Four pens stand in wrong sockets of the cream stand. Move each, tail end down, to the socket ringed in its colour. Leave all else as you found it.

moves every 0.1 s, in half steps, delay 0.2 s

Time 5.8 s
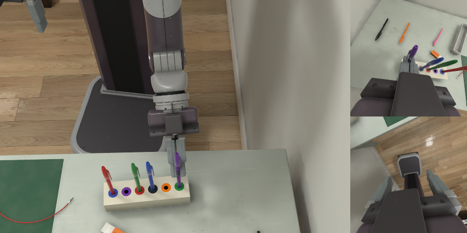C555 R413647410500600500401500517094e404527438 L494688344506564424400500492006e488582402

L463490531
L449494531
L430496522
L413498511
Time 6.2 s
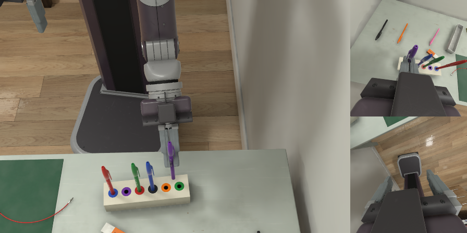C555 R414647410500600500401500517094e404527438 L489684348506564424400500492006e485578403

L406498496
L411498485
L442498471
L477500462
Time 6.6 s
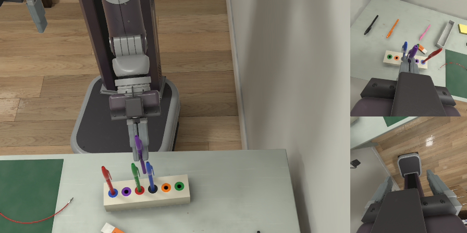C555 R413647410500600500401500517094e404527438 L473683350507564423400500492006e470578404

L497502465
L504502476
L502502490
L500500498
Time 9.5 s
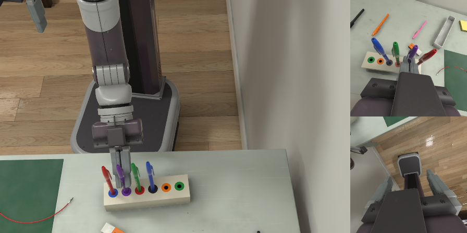C555 R413647410500600500401500517094e404527438 L466694341506564423400500492006e465589402

L500498502500500500510
hold
hold
hold
L499498508
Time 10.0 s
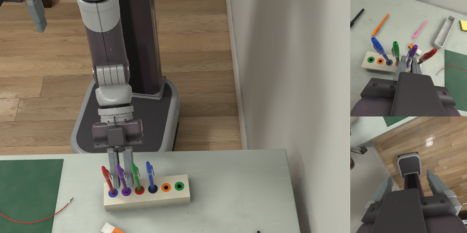C555 R413647410500600500401500517094e404527438 L466694341506564423400500492016e465590402

L497498518
L498498528
L499500536
L507502535
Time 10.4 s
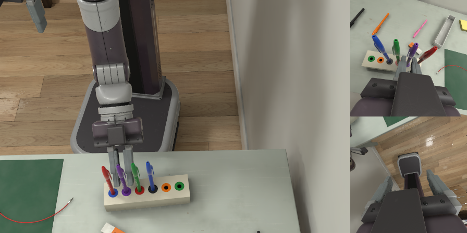C555 R413647410500600500401500517094e404527438 L466695343506564424400500492016e465589402

L518500525
L528500516
L529500506500498500500
L520498499
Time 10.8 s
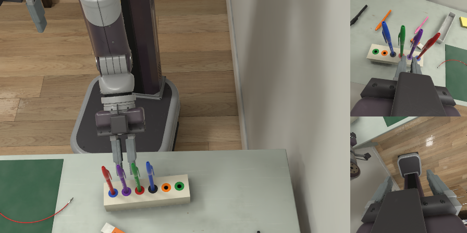C555 R413647410500600500401500517094e404527438 L467695349506564423400500492016e466589403

L510498498
L502498498
hold
hold
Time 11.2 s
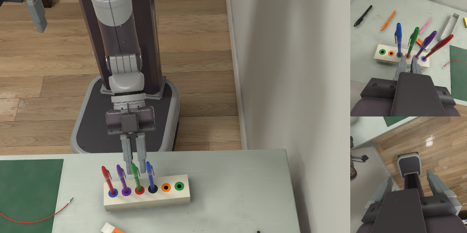C555 R413647410500600500401500517094e404527438 L472695349507564424400500491016e469589403

hold
L501496492
L503494480500502500500
L504494472
L504496472
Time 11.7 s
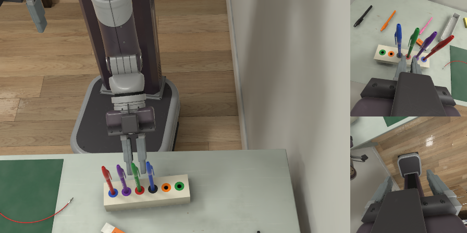C555 R413647410500600500401500517094e404527438 L472695349507564424400500491016e470589403

L501496478
L500496488
hold
L500498500
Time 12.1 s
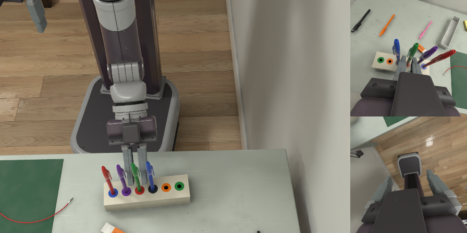C555 R413647410500600500401500517094e404527438 L473695343506564424400500492016e471589402

L500498502500500500484
hold
hold
hold
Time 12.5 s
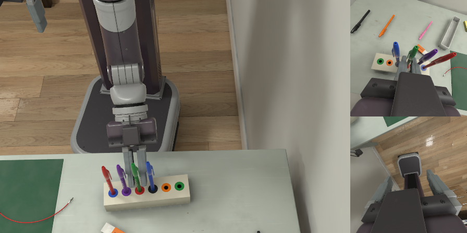C555 R413647410500600500401500517094e404527438 L473694342506564424400500492007e471589402

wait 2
L498490502
L498480502
L500470502
L500464502
L500464502
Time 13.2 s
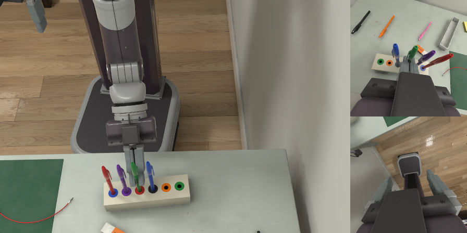C555 R413647410500600500401500517094e404527438 L473693342506564424400500492006e471588402

L499468504
L498474514
L498480526
L499488534
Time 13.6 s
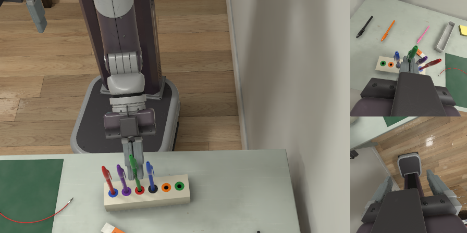C555 R413647410500600500401500517094e404527438 L473686342506564424400500492006e471581402

L504494537
L524496530
L545498521
L559500509
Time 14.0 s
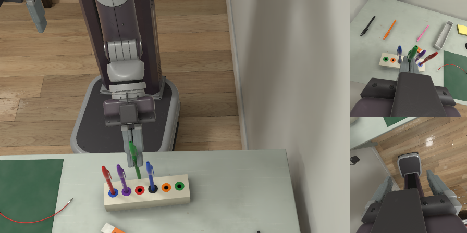C555 R413647410500600500401500517094e404527438 L473683348506564424400500492006e471577404

L561500499
L559500483
L555502472
L543502472
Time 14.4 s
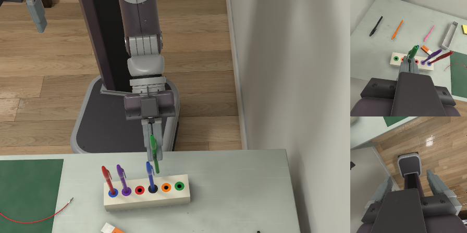C555 R413647410500600500401500517094e404527438 L484684350506564424400500492006e481577404

L528500478
L512500490
L503498496
L498498500
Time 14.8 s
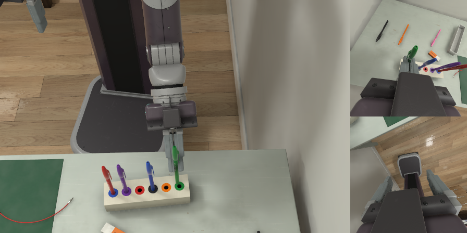C555 R414647410500600500401500517094e404527438 L493685344506564424400500492006e488579403

L498500502
hold
hold
hold
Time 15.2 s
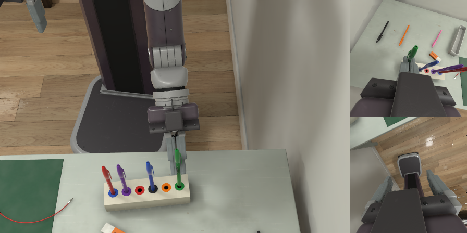C555 R413647410500600500401500517094e404527438 L494685344506564424400500492006e489580403

L499500504
L497504504
L497508504
L497508504
L500508502
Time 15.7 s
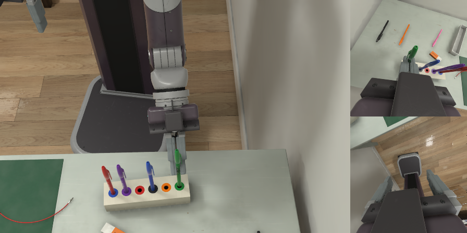C555 R413647410500600500401500517094e404527438 L494686344506564424400500492006e489580403

L500510502
L500510502
L497510504
L498508502
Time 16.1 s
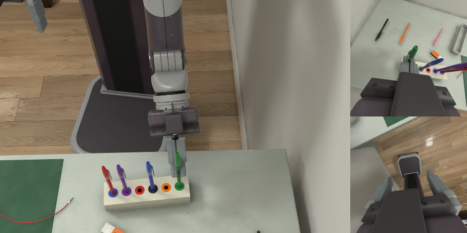C555 R413647410500600500401500517094e404527438 L494689344506564424400500492006e489583402

L498508502
L500510502
L499510504
L499508504
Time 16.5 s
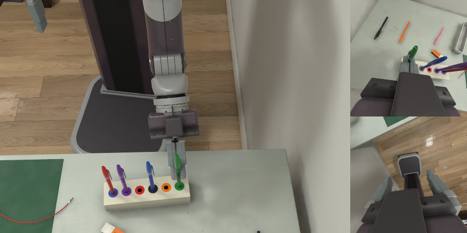C555 R413647410500600500401500517094e404527438 L494691344506564424400500492006e489585402

L498508502
L498510502
L498508502
hold
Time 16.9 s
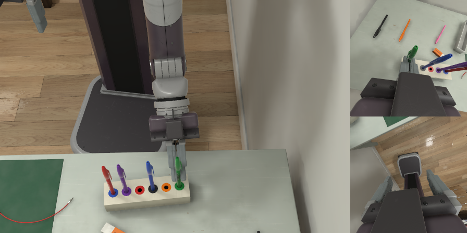C555 R413647410500600500401500517094e404527438 L494693344506564424400500492006e489588402

hold
L500498502500500500510
hold
hold
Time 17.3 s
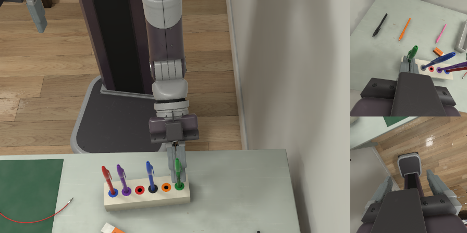C555 R413647410500600500401500517094e404527438 L494695344506564424400500492006e489589402

hold
hold
L497496510
L497496520
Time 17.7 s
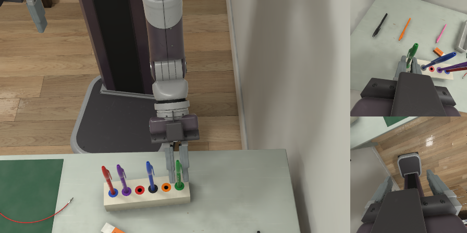C555 R413647410500600500401500517094e404527438 L494695344506564424400500492016e489589402

L495498532
L492502539
L479500531500498500500
L465500519
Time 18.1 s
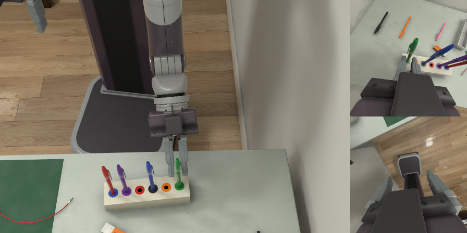C555 R413647410500600500401500517094e404527438 L493695348506564424400500492016e489588403

L443498505
L421498498
L408498494
L404498493
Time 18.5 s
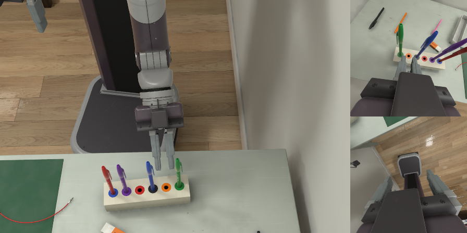C555 R414647410500600500401500517094e404527438 L484695351507564424400500491016e482588403

L410496494
L420496494
L442498495
L462498494
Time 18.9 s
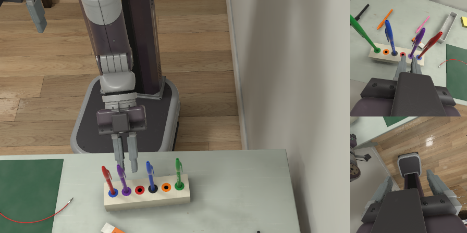C555 R413647410500600500401500517094e404527438 L465695350507564424400500491016e465589404

L480498497
L492498497
L498498498
hold
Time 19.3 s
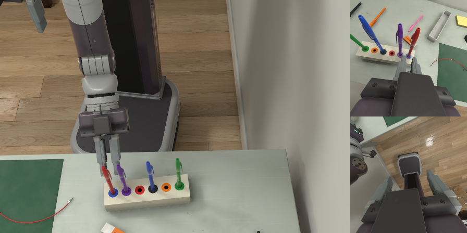C555 R413647410500600500401500517094e404527438 L458695349507565424400500491016e458589405

hold
L500496490
L501496480
L502496474
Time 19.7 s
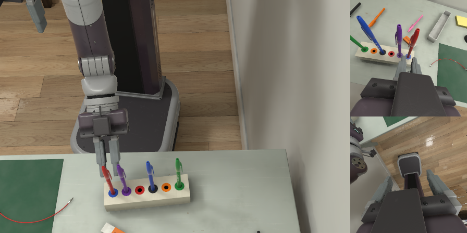C555 R413647410500600500401500517094e404527438 L458695348507565424400500491016e458589405

L504496472
L503498478500502500500
L500498488
L499498496
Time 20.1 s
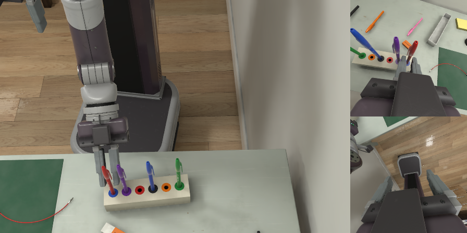C555 R413647410500600500401500517094e404527438 L459694342507564424400500491016e460590404

hold
hold
L500498502500500500484
hold
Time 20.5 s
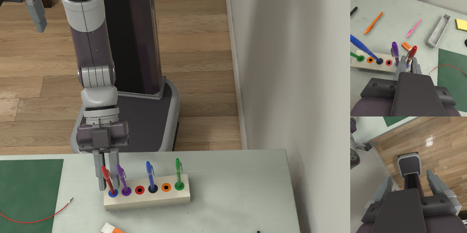C555 R413647410500600500401500517094e404527438 L459695341506565424400500492016e460590403

hold
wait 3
L500490502
L500480502
L500470502
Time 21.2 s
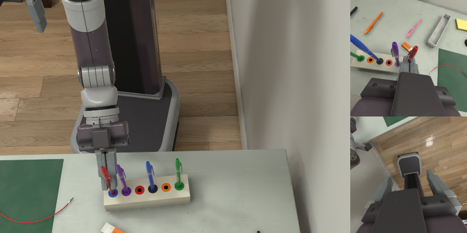C555 R413647410500600500401500517094e404527438 L459694341506565424400500492006e460590403

L500464502
L500464502
L499466504
L500474516
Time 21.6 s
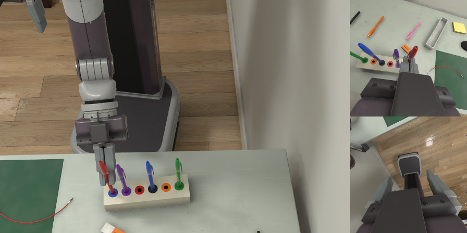C555 R413647410500600500401500517094e404527438 L459688341506564424400500492006e460585403

L498482528
L499488534
L505494535
L526498530
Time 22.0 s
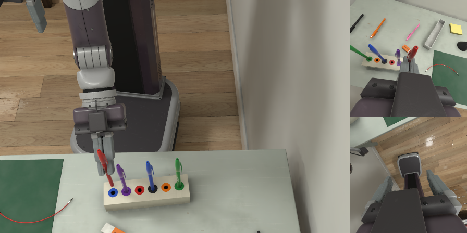C555 R413647410500600500401500517094e404527438 L458684345506565424400500492006e460579404

L547498521
L557498509
L557500499
L541500480
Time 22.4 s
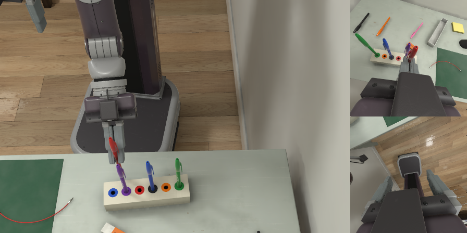C555 R413647410500600500401500517094e404527438 L465683350506565424400500492006e463577405

L523500467
L507502467
L502502476
L500500490
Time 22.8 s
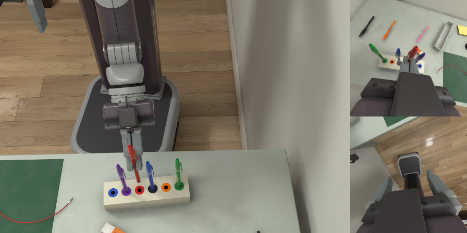C555 R414647410500600500401500517094e404527438 L473684344506565424400500492006e471578403

L500500498
hold
hold
hold
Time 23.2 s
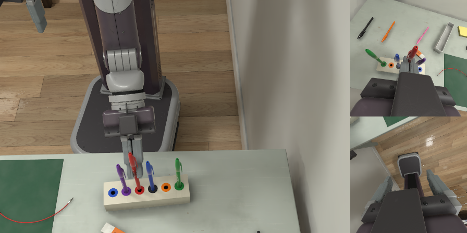C555 R413647410500600500401500517094e404527438 L473685342506565424400500492006e471580403

L498500502
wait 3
L499500504
L499504504
L498508502
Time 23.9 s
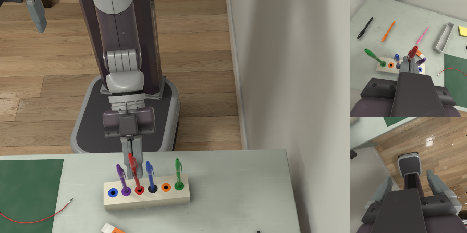C555 R413647410500600500401500517094e404527438 L473685342506565424400500492006e471580403

L498508502
L500508502
L500510502
L500510502
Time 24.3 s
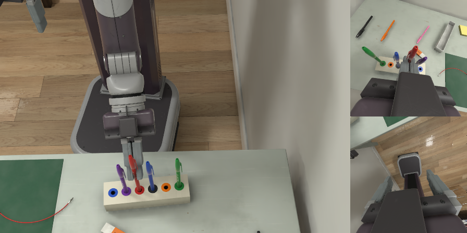C555 R413647410500600500401500517094e404527438 L473687342506565424400500492006e471582402

L498508502
L500508502
L500510502
L500510502
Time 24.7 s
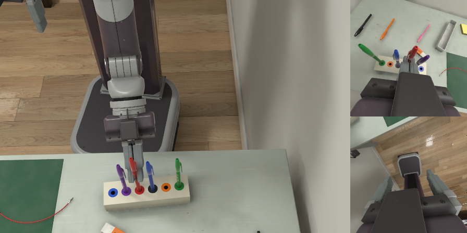C555 R413647410500600500401500517094e404527438 L473689342506565424400500492006e471584402

L498510502
L499510504
L500508502
L500508502
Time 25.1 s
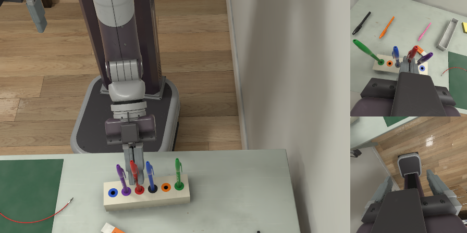C555 R413647410500600500401500517094e404527438 L473692342506565424400500492006e471587402

L500508502
hold
hold
L498498502
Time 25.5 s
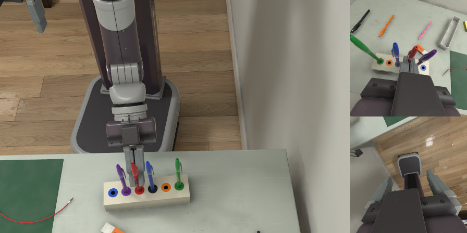C555 R413647410500600500401500517094e404527438 L473694342506565424400500492006e471589402

hold
L500498502498500500510
hold
hold
hold
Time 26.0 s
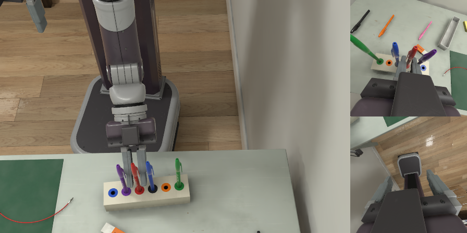C555 R413647410500600500401500517094e404527438 L473694342506564423400500492016e471589402

L499498506
L498498516
L496498526
L497500536
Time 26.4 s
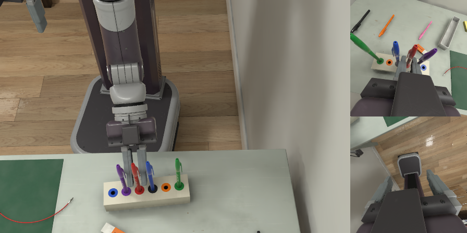C555 R413647410500600500401500517094e404527438 L473694343506564423400500492016e471589402

L502504539
L516502531500498500500
L526500518
L527498506
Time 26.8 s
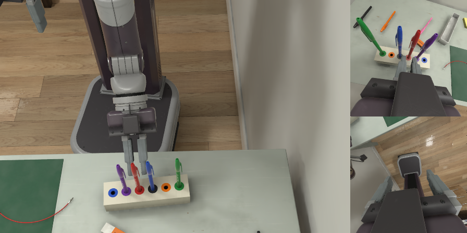C555 R413647410500600500401500517094e404527438 L473695349506564424400500492016e470589403

L526498502
L514498498
L506498499
hold
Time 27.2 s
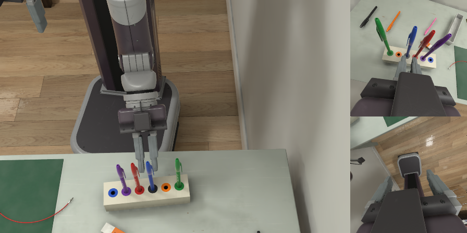C555 R413647410500600500401500517094e404527438 L479695350507564424400500491016e475589403

hold
hold
L501496492
L503496480
L502494472
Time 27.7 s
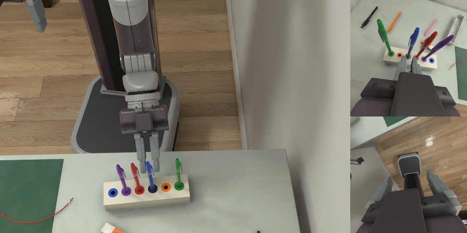C555 R413647410500600500401500517094e404527438 L479695350507564424400500491016e476589403

L502494472
L501496480
L502496488
L501498496
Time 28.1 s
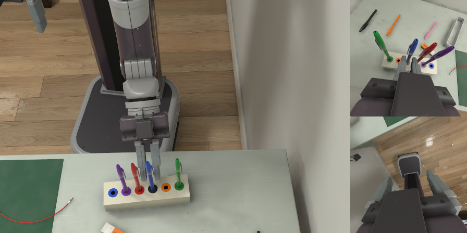C555 R413647410500600500401500517094e404527438 L479695345507564424400500491016e476589402

L500498500
hold
L498496502500500500484
hold
